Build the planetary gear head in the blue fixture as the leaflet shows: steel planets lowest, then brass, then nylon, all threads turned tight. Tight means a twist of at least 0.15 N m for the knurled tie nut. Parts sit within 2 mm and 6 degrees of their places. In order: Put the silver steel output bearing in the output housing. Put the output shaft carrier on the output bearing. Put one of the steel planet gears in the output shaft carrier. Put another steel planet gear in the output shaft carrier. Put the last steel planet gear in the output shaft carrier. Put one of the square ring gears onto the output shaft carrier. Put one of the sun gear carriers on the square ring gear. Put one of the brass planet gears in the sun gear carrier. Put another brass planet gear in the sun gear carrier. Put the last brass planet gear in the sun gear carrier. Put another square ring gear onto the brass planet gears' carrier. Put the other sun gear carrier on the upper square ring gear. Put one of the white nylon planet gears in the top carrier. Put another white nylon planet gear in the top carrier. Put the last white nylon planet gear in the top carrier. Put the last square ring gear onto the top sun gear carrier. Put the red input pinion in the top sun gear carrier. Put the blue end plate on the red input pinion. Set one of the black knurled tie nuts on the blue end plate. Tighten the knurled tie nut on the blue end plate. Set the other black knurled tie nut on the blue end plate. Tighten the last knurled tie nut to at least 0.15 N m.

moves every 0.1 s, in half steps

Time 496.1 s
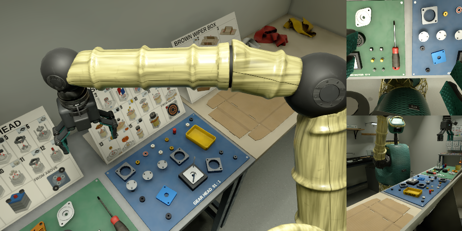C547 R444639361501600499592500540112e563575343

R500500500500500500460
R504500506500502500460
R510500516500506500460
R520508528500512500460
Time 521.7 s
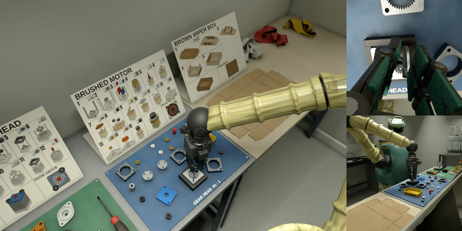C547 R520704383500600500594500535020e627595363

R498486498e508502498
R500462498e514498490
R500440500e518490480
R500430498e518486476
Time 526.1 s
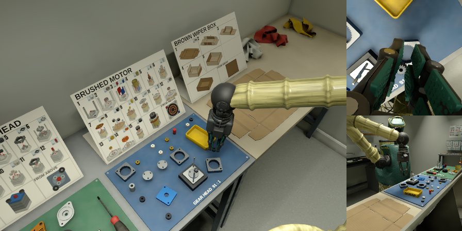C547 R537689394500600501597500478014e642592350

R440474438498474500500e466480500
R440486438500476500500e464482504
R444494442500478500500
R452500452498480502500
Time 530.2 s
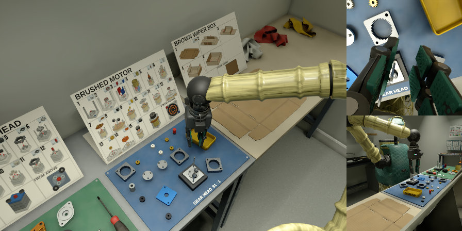C547 R520687401500600499600500510027e628593361

R501534604502490500500e480536548
R503540606502488500500e478538550
R503544604502488500500e476538548
R501544604502490500500e474540548
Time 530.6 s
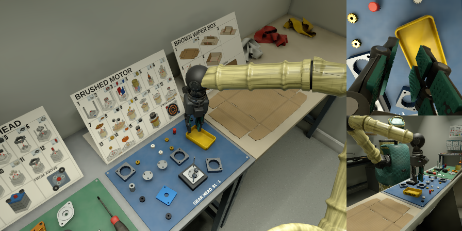C547 R520696423500600499598500518027e623602372

R501544602502490500500e472542546
R501540598502490500500e472542544
R501536588502492500500e474538538
R501526570504492500500e478530530
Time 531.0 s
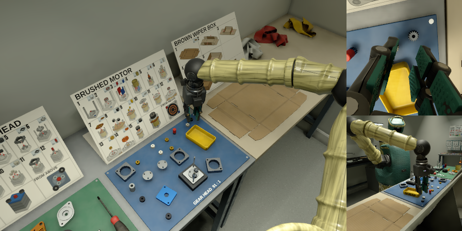C547 R520704444500600499597500525027e617611382

R498518552e482524522
R498510534502496500500e488514512
hold
hold
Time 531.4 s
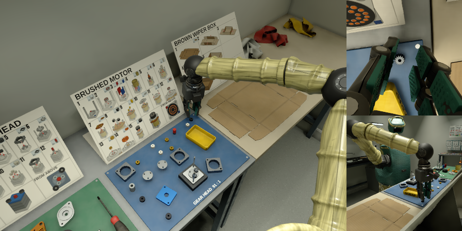C547 R520707452500600499596500528027e614614385

hold
hold
hold
R496514500
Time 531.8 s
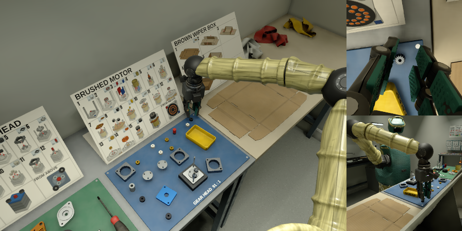C547 R520707452500600500596500528027e614614385

R494526500
R496530502
R498524500
R498516498
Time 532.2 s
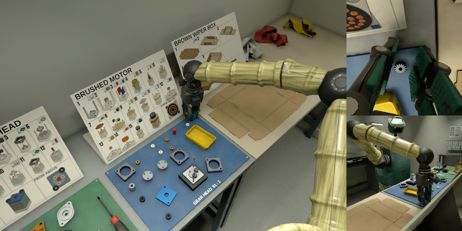C547 R520713452500600500596500528027e613616386

R498508498
R500504500
hold
R500500500500500500484
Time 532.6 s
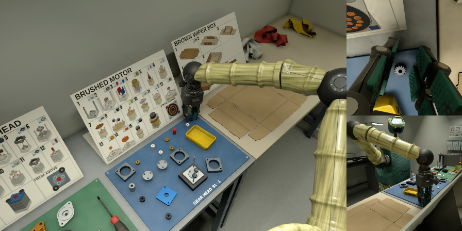C547 R520714452500600500596500528027e613616387

hold
R498498498
hold
hold
hold
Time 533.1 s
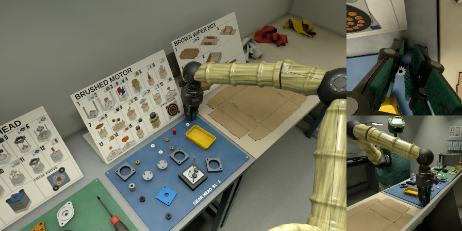C547 R520714452500600500596500528014e613616387

R500468500e508494494
R500438496e512482486
R500426476500508500500e514468474
R498438452500516500500e516460466
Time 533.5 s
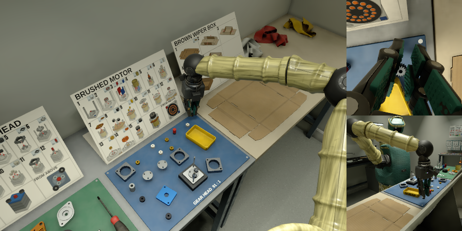C547 R520702449500600500597500524014e615612384

R495448426500524500500e520454458
R497454410500528500500e522450452
R497460402500530500500e520450450
R495466400498532500500e516450450
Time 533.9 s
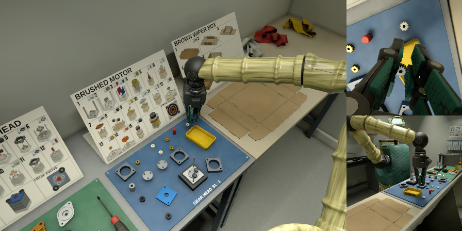C547 R519693430500600501600500504014e619602373

R493474400498532500500e512454450
R495480402498532500500e510456450
R495484400498532500500e508456450
R495488402498532500500e504456450
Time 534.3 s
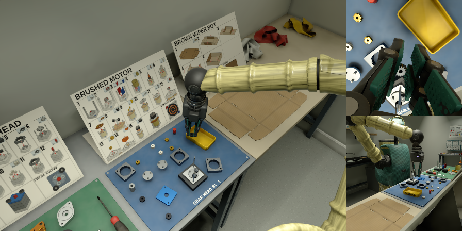C547 R518689409500600501598500480014e622592362

R495492402498532500500e502458448
R495494404498532500500e500460448
R495496408498530500500e498464450
R495498422498526500500e496470456
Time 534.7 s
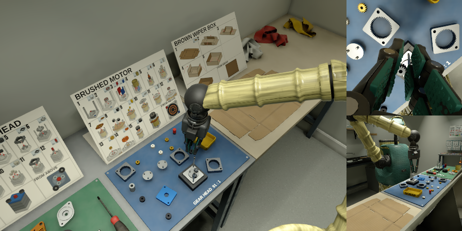C547 R518688389500600501591500458014e622583351

R496500440498520500500e496476466
R498500458498514500500e498484476
R498500478
R498500492
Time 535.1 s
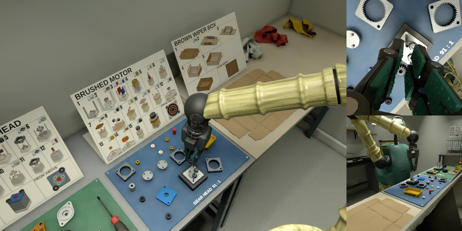C547 R518687381500600500587500451014e621579345

hold
hold
R500506502
R502518502
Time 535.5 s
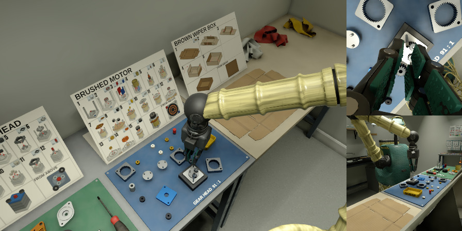C547 R518688382500600500587500451014e621579345

R502540502
R500554502e484508522
R498552500e484508522
R500542500e486506516
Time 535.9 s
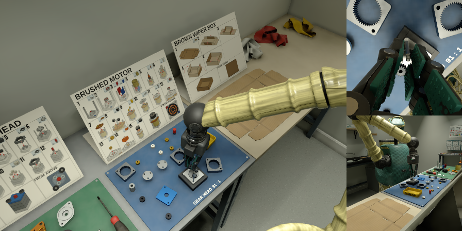C547 R518699382500600500587500451014e617580349

R500528500e490502510
R498518498e494502508
R500512498
R500508500
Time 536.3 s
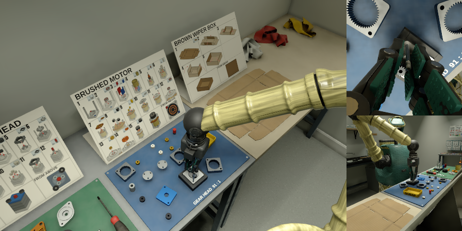C547 R518703382500600500587500451014e616581351

R500506500
R498506500
hold
hold
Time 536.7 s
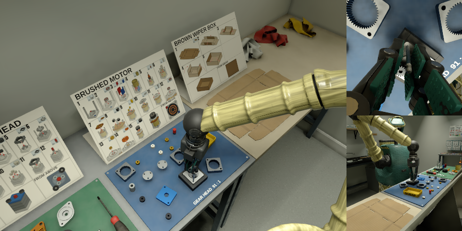C547 R518704382500600500587500451014e615581352

hold
R500498498500500500506
hold
R500500500
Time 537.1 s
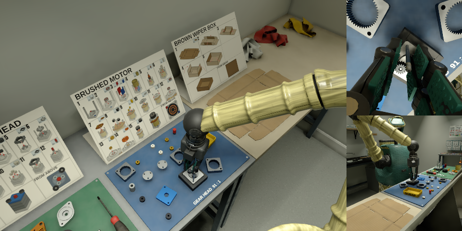C547 R518704382500600500587500451020e615581351

hold
R500496500
R500474498
R500450498
R500434498e528492476
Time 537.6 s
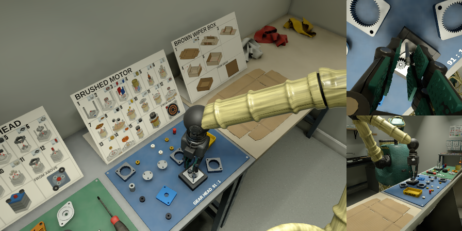C547 R518699382500600500587500451020e617580349

R498430502502496500540e530496480
R494442510500480500540
R488460520500458500540
R480482532500434500529e512538550
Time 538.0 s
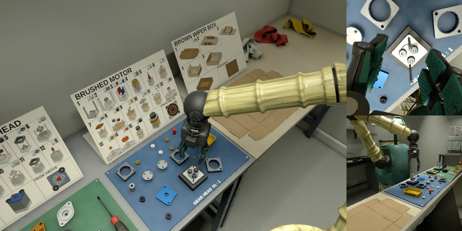C547 R517686384500600500594500465061e622581348

R476498538500416498500e509552570
R474516544500410498500e501558576
R472530544500410500500e495560574
R474546540502416500500e491558570
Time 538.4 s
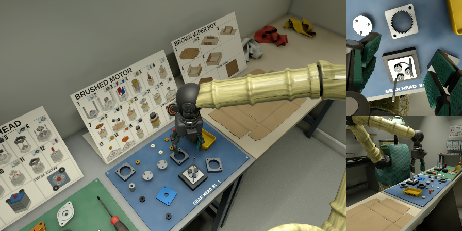C547 R511689393500600500596500528070e622593364

R480558534502428500500e488554562
R484562526500444500500e486546550
R488560518500458500500e486538538
R492546508502478500500e490524524
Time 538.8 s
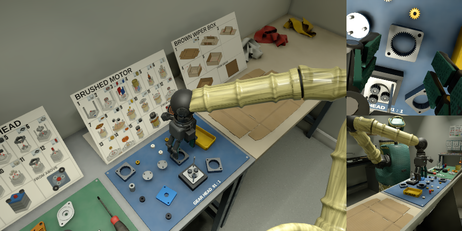C547 R508701399500600500575500566070e619603375

R498530502e494512512
R500514498
hold
hold
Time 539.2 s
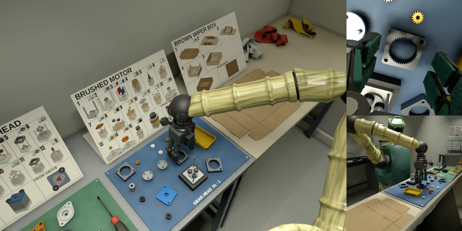C547 R508706399500600500573500569070e618605377

hold
hold
R498508500
R496518500
R496526500
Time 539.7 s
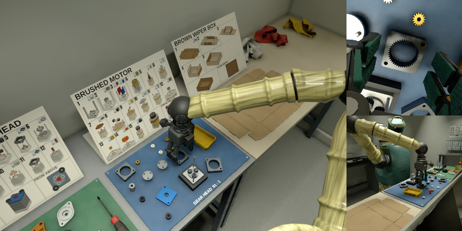C547 R507708399500600500573500568070e617605377

R498530500500498500500
R498524500
R498516500
R500510500
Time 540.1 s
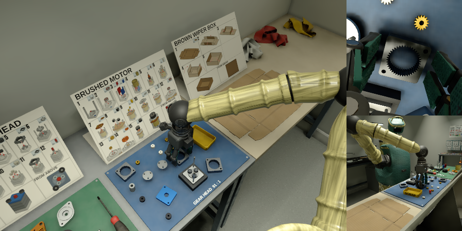C547 R507713399500600500572500569070e616606379

R500508498
R500506500
hold
hold
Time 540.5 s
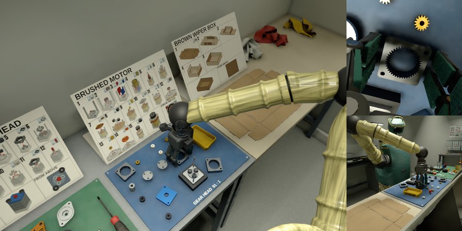C547 R507714399500600500572500569070e615607379

R500498498500500500480
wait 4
R498500500500500500493
R498500500500500500504
hold
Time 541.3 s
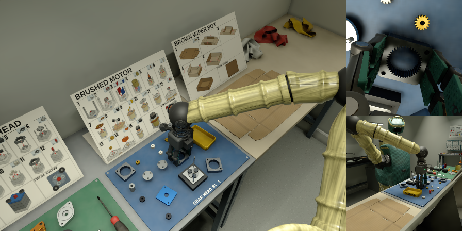C547 R507714399500600500572500569056e615607379

R500500500
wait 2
R500474500e512498496
R500446498e518490488
R500422498e520480478
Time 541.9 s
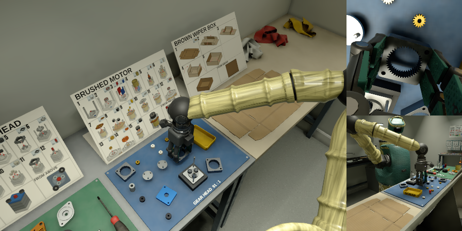C547 R507707399500600500572500569056e617606378

R502412496e520474472
R508408482500502500500e528472466
R520414462e536472462
R530428442500502500500e544474456
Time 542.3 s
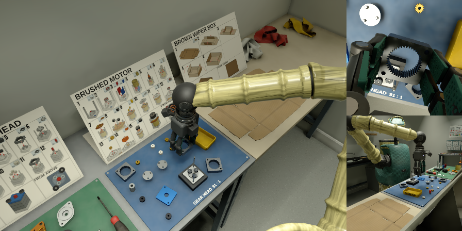C547 R510688394499600501573500568056e623600371

R536446432500504500500e548478456
R536464432e544484462
R532474438498504500500e538490468
R524486452e528494476
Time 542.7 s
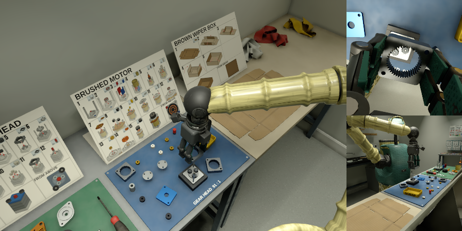C547 R517681380499600501575500566056e633597362

R518494468e518498486
R510500482e508500494
R502500494e500500498
Re498500500
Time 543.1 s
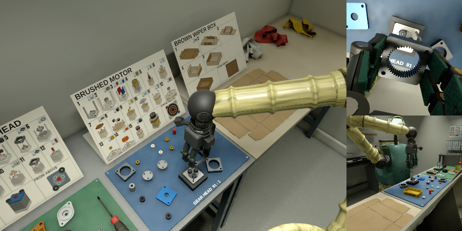C547 R519681377499600500575500566056e636596360

hold
R500500500
R498512500500502500500
R498524498
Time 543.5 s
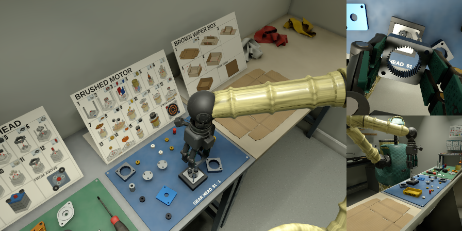C547 R519682377499600500575501566056e635596361

R498532498
R500532500e494508512
R500526500e496510512
R500518500e496506508
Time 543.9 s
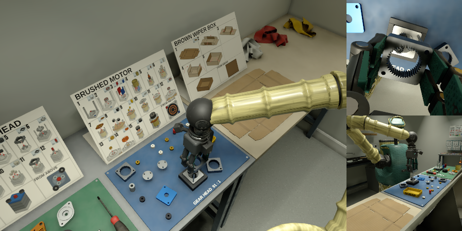C547 R519689377500600500575500566056e634598363

R500512500e496504504
R498514498e496504504
R498522498e494504508
R500530500e492506510
